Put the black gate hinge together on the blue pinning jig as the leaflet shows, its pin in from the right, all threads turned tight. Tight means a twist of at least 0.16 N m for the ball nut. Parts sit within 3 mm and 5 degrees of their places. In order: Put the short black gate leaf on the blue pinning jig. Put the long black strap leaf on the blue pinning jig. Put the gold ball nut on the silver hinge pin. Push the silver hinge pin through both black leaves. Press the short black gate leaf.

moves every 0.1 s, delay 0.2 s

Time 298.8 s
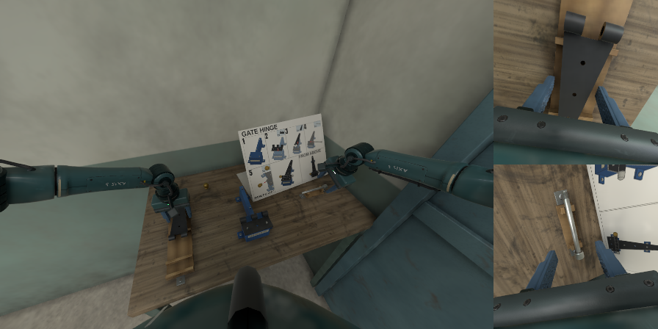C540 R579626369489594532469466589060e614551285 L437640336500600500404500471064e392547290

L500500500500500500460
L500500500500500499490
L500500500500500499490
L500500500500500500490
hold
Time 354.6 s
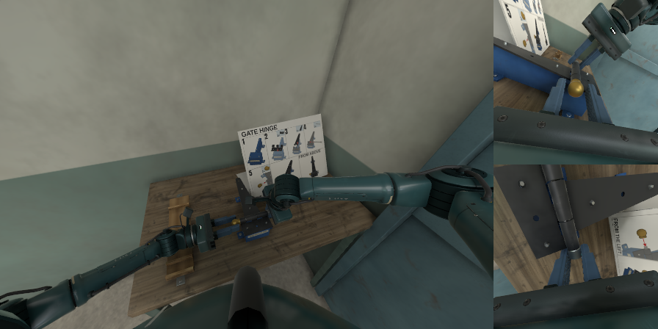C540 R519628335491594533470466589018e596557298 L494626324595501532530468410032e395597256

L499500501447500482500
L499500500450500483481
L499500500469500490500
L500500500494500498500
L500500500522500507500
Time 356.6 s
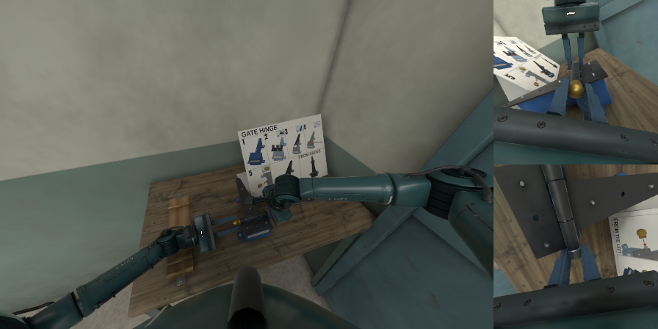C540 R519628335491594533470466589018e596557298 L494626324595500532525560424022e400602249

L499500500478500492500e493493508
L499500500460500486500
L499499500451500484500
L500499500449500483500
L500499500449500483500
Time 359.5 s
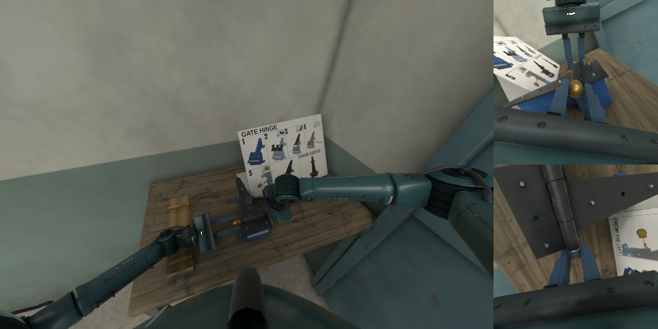C540 R519628335490594533470466589018e596557298 L493626324595500532526560424022e399602249

L499499500467500489500
L499500500460500486500
L499500500459500486500
L500500500459500486500
L500500500459500486500
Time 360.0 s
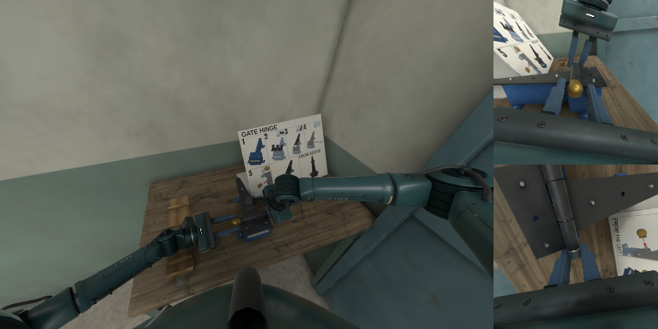C540 R519628335491594533470466589018e596557298 L494626324595500532531521407032e397600252

L499500500459500486500e493489512
L499500501462500487468
L499500501477500492500
L499501500496500499500
L499500500521500507500
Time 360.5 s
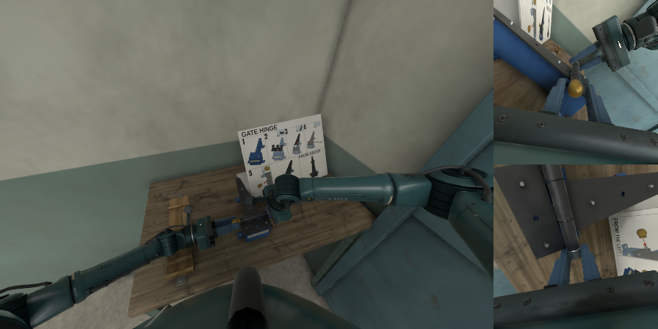C540 R519628335491594533470466589018e596557298 L494626324595500532527446420029e394595257

L499500500540500514500
L500501499550500517500
L500501500552500517500
L499500500552501517500
L500500499548501516500e507508491
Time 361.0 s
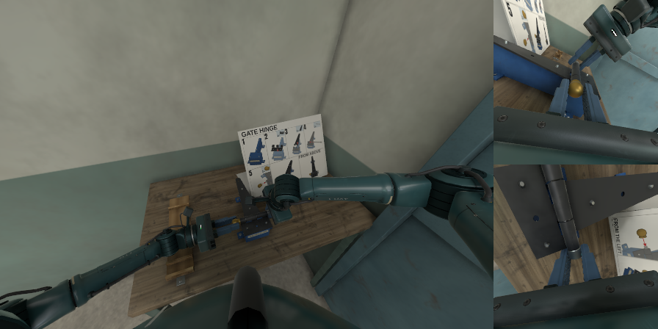C540 R519628335491594533470466589018e596557298 L494626324595501532532486406023e396598254

L500501500531500510500
L500499499512500504500
hold
hold
R496501499500499501520 L500500499500501499516
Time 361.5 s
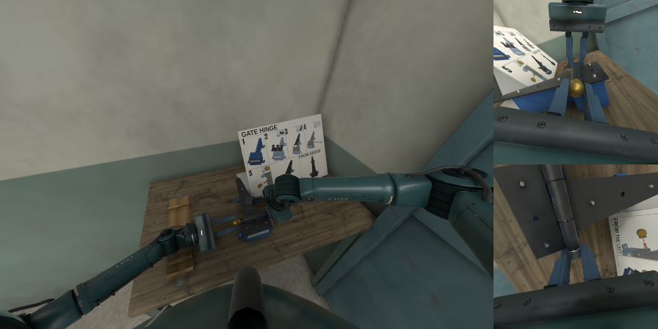C540 R519628335491594533470466589018e596557298 L494627325595501532527551419022e399602250

hold
L500500499500500500500
hold
R499500497 L498500499
R505490496 L489500497
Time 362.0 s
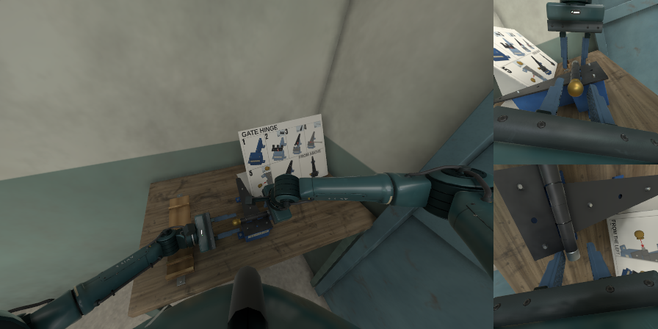C540 R519628335490594533470465589037e596557298 L494627324595500532527552419038e399602250

R513478495 L480498494
R521467494 L471492490
R523463493 L466484488
R520468493 L467478489
R513477495 L472475491
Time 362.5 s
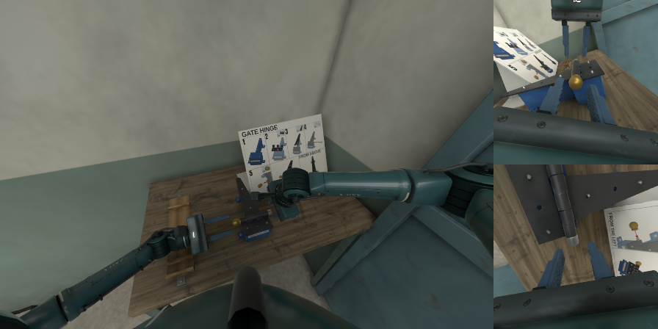C540 R524619333489594533469465589038e602553296 L486625322595501532527552419038e394599246

R507488498 L480479494
L486485496
R500500500 L493492498
hold
hold
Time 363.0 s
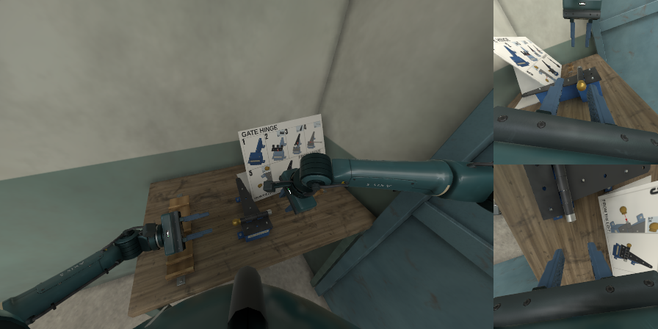C540 R530609331489594533469465589038e608547292 L473615318595501532527552419038e384589240

hold
hold
hold
hold
hold
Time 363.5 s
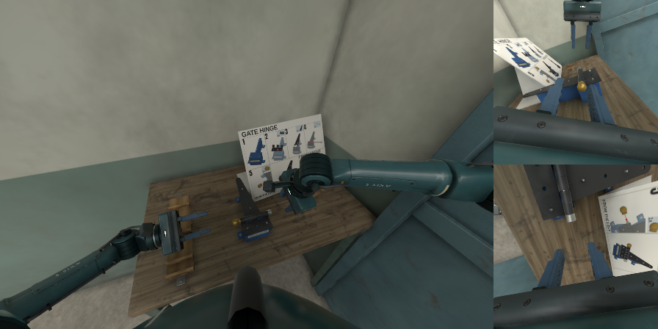C540 R530609331490594533469466589038e608548292 L472614317595501532527551419038e383589240

hold
hold
hold
hold
hold
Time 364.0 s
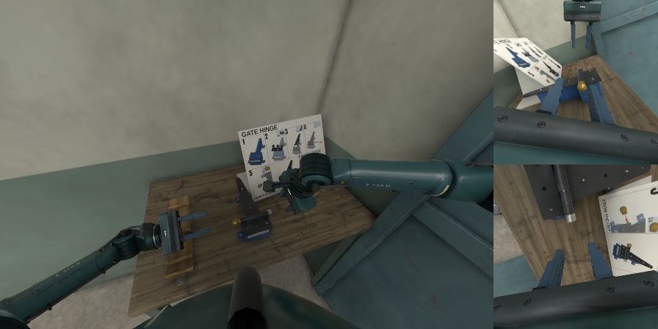C540 R530609331490594533469466589038e608548292 L472614317595501532527551419038e383589240

done
